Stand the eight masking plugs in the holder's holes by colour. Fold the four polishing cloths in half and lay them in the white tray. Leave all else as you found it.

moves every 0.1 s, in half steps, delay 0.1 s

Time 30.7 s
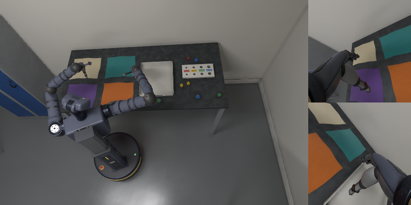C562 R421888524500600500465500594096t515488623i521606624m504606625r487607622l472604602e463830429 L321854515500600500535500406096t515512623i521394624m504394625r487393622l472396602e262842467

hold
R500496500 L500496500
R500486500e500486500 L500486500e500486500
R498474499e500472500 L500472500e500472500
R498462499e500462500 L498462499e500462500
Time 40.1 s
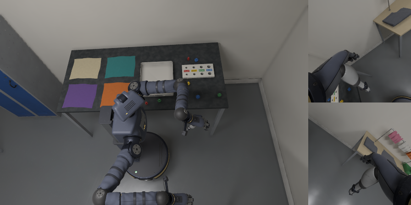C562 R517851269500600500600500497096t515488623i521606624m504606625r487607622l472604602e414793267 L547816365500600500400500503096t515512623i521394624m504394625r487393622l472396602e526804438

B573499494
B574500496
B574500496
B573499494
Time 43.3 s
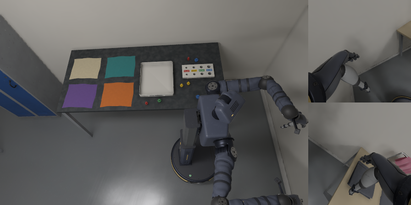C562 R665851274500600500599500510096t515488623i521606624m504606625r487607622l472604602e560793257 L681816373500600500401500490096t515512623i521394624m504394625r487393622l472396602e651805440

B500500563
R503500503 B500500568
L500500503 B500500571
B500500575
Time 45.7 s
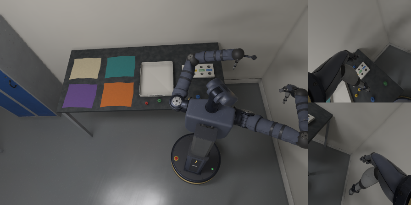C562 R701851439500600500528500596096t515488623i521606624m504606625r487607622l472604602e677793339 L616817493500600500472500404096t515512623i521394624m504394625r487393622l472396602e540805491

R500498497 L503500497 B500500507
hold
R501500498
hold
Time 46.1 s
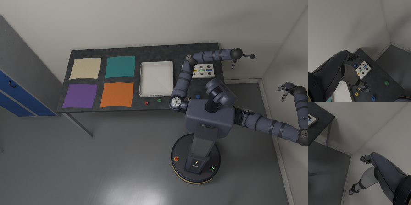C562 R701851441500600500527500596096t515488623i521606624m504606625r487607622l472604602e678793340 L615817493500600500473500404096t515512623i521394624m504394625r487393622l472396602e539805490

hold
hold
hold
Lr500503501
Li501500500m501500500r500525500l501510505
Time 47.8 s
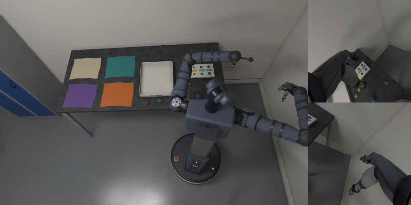C562 R701851441500600500527500596096t515488623i521606624m504606625r487607622l472604602e678793340 L614828492500600500464500407067t515495624i524414626m506411625r490460566l478461560e532805493

L494572495500516500500t500488500i500510500m500512500e463502511
L494574495498516499500t500496500i500505500m500505500e470516511
L494574495498518499500t500497500i500503500m500505500
L494572495500518500500t500501500m500501500
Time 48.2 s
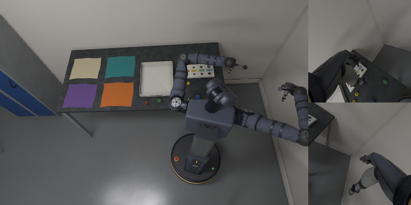C562 R701851441500600500527500596096t515488623i521606624m504606625r487607622l472604602e678793340 L613844491500600500452500412048t515485624i524423626m506421625r490460566l478461560e525809495

L494574495500516500500t500494499i500504499m500504499r500500499l501500499
L494574495500516500500t500498500i500500499m500501500r501500500l501500500
L494572495500516500500t500494499i500502499m500504499r500500499l501500500
L494572495500516500500t500501500i500498500m501500500r500500501
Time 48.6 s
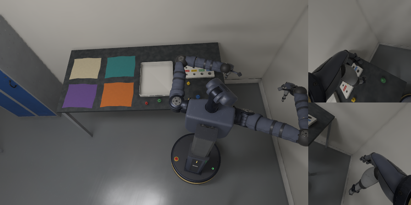C562 R701851441500600500527500596096t515488623i521606624m504606625r487607622l472604602e678793340 L612859490500600500443500418043t515482624i524425625m506424625r490460566l479461559e521819498

L495574493500516500500
L494574495500516500500i500498501
L494574495500516500500
L494572495498516499500
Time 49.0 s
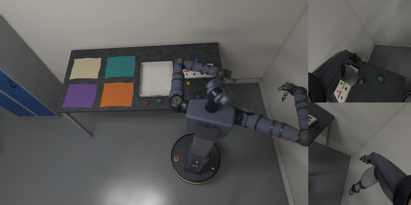C562 R701851441500600500527500596096t515488623i521606624m504606625r487607622l472604602e678793340 L611875489500600500433500426044t515483624i524424625m507424625r490460567l479461559e517829498

L494572495498518499500
L494574495500518500500r500500499
L494574495500516500500
L494572495500516500500
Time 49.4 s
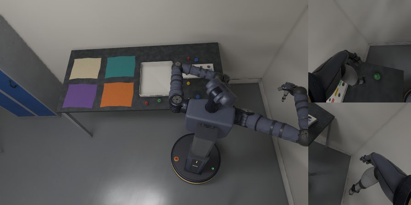C562 R701851441500600500527500596096t515488623i521606624m504606625r487607622l472604602e678793340 L610891488500600500424500435044t515483624i524423626m507424625r490460566l479461559e514839498

L495568496501516498500
L497554497501512498500e491524495
L497536497500508500500
L497518497
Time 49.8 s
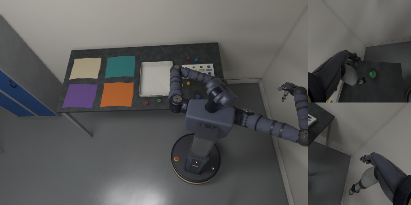C562 R701851441500600500527500596096t515488623i521606624m504606625r487607622l472604602e678792340 L609904487500600500418500443044t515483624i524423626m507424625r490460566l479461559e512845497

hold
hold
hold
hold
L500516500
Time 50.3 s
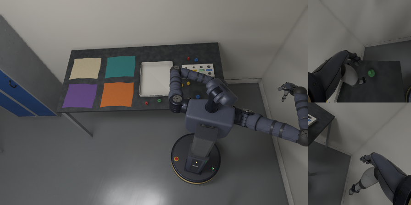C562 R701851441500600500527500596096t515488623i521606624m504606625r487607622l472604602e678792340 L609906487500600500417500444044t515483624i524423626m507424625r490460566l479461559e511846497

L500534500
L501548498
L500554500
L498550499
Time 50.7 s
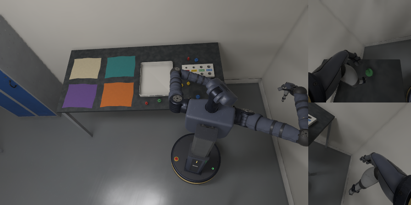C562 R701851441500600500527500596096t515488623i521606624m504606625r487607622l472604602e678792340 L609915487500600500417500444044t515483624i524423626m507424625r490460566l479461559e512852495

L498540499e502520494
L498532499e501514496
L500524500e501512496
L500516500
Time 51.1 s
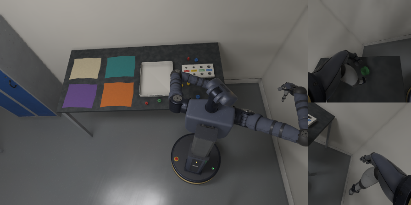C562 R701851441500600500527500596096t515488623i521606624m504606625r487607622l472604602e678793340 L609923486500600500417500444044t515483624i524423626m507424625r490460566l479461559e512855494

L500508500
hold
L500500500
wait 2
Lt500495501i500506500m500504501
hold
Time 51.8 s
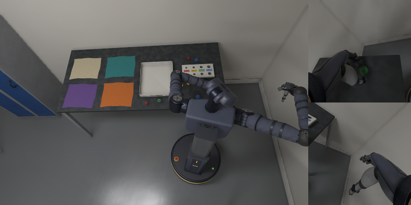C562 R701851441500600500527500596096t515488623i521606624m504606625r487607622l472604602e678793340 L609924486500600500417500444044t515483624i524424626m507424625r490460566l479461559e512856494

Li500506500m500505500
Lt500495500i500506500m500506500
Lt500494500i500506500m500506500
Li500506500m500505500
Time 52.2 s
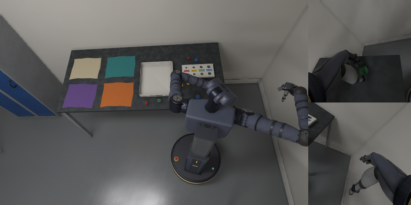C562 R701851441500600500527500596096t515488623i521606624m504606625r487607622l472604602e678793340 L609924486500600500417500444030t515477625i524432626m507431626r490460566l479461559e512856494

Lt500494500i500506500m500506500
Lt500494500i500506500m500506500
Lt500494500i500506500m500506500
Lt500494500i500506500m500506500
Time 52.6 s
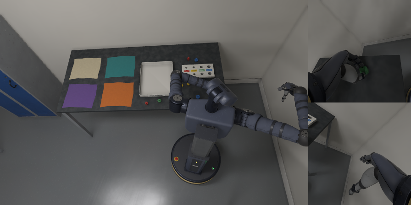C562 R701851441500600500527500596096t515488623i521606624m504606625r487607622l472604602e678793340 L609924486500600500417500444014t515469625i524440626m507439626r490460566l479461559e512856494

Lt500494500i500506500m500506500
Lt500494500i500507500m500506500
Lt500499499i500501499m500506499
Lt500493497i499504498m499503498
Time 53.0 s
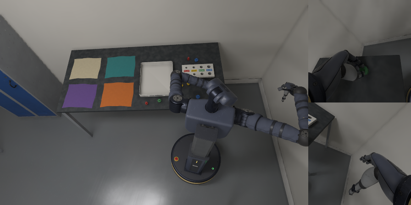C562 R701851441500600500527500596096t515488623i521606624m504606625r487607622l472604602e678793340 L609924486500600500417500444007t515467626i525445627m507444626r490460566l479461559e512856494

Lt501487495i498506497m499504497r500499498l500500498
Lt501483495i498507498m499504497r500500497
Lt501487497i498506498r500500497l500500497
L498496499i498507498r500500497
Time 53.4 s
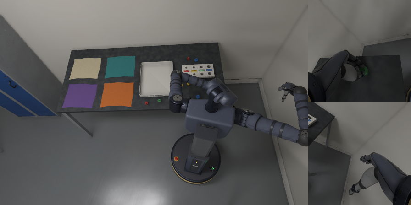C562 R701851441500600500527500596096t515488623i521606624m504606625r487607622l472604602e678793340 L609924486500600500417500444005t515464624i524444626m506444625r490460564l479460558e512856494

L500490500i498508497r500500497l501499498
L500482500t502488496r500500497l501499498
L500474500r500500497l500499498
L498468506t502487495m500506497l500500498
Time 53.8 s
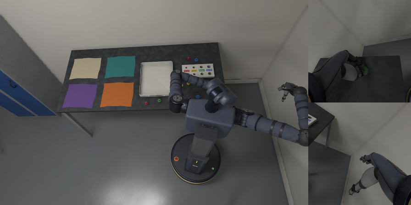C562 R701851441500600500527500596096t515488623i521606624m504606625r487607622l472604602e678793340 L609921486500600500417500444005t515464625i524444626m506444625r490460560l479460555e512854494

L493464515500496500500r500499497l500500498
L486462533l500499498
L479460550500496500500t501486496e473462511
L475464562500494500500i498508497r499499499l500499499e468460510
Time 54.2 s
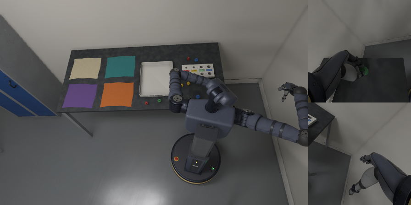C562 R701851441500600500527500596096t515488623i521606624m504606625r487607622l472604602e678793340 L607913491500600500418500442005t515465624i524445626m506444625r490459557l479459552e508848496

L472474565500494500500
L472486565500494500500
L472492565500494500500t502485495i498509497r500499499l500500499
L472496568500494500500
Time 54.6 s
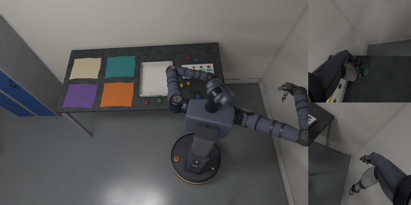C562 R701851441500600500527500596096t515488623i521606624m504606625r487607622l472604602e678793340 L600908507500600500421500438005t515465625i524445626m506444625r490458557l478458551e501844497

L469498573500494500500t502484495m499507497r500498499
L469498575500492500500e477486499
L468498577500492500500e484486500
L468498577500494500500e487488500
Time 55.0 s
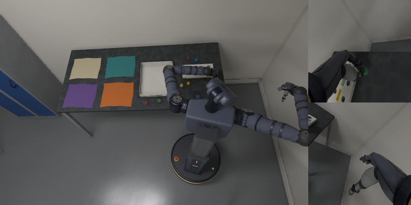C562 R701851441500600500527500596096t515488623i521606624m504606625r487607622l472604602e678793340 L593908524500600500425500434004t515464625i524444626m506444625r490457556l478458551e497841497

L468500577500494500500e490492500
L469498575501492498500e494494501
L470498574501492498500
L471498570500494500500
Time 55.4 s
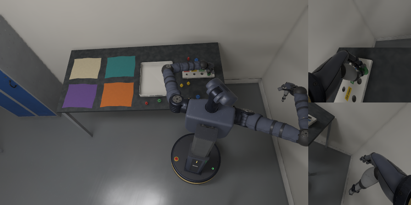C562 R701851441500600500527500596096t515488623i521606624m504606625r487607622l472604602e678793340 L587907538500600500428500431004t515464625i524444626m506445625r490457556l478458551e495839497

L472498565502494501500
L476500558502494501500
L478502552500494500500
L482506547500494500500
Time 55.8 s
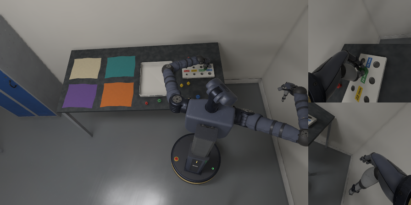C562 R701851441500600500527500596096t515488623i521606624m504606625r487607622l472604602e678793340 L581908552500600500431500428004t515464625i524444626m506445625r490457556l478458551e497840497

L483512543
L484520538501496498500t502485495i498510496m500506497
L484524536501496498500
L487524528
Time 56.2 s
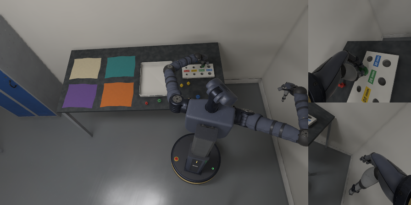C562 R701851441500600500527500596096t515488623i521606624m504606625r487607622l472604602e678793340 L578911561500600500434500425004t515464625i524445626m506445625r490457556l478458551e500843497

L492518519500498500500
L495512512
hold
hold
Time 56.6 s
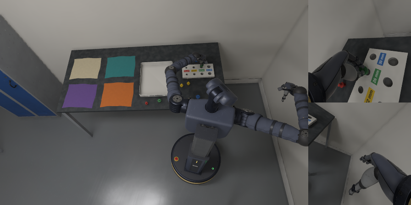C562 R701851441500600500527500596096t515488623i521606624m504606625r487607622l472604602e678793340 L576914565500600500434500425004t515464625i524445626m506445625r490457556l478458551e502845496

hold
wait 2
L500502500
L498506499501500498500
L498510499503500497500
